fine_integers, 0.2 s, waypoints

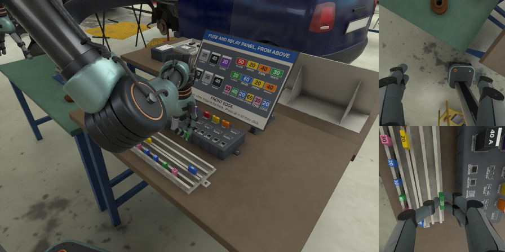R 380 -432 954, 9 -4 -100, 89 -44 10, 2, tips 0 -10 144, 12 9 146, -12 9 146. L 514 360 1084, 0 0 -100, 0 -100 0, 126, tips 0 75 145, 12 -74 147, -12 -74 147. Base. Camera -226 -625 1442, 78 23 -59, 29 -96 1
37980,-43163,95418,25940,16206,841,227,0,-1030,14449,1152,918,14632,-1152,897,14630,51430,35977,108383,31411,-2,-33,12610,0,7515,14544,1151,-7408,14653,-1151,-7408,14653,0,0,0

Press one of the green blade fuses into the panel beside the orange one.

41343,-47369,95418,25937,16209,745,0,0,1839,12554,1152,-1586,13328,-1152,-1600,13232,51460,36047,108351,31407,-2,-17,12610,0,7516,14543,1151,-7410,14652,-1151,-7410,14652,-8,-10,1
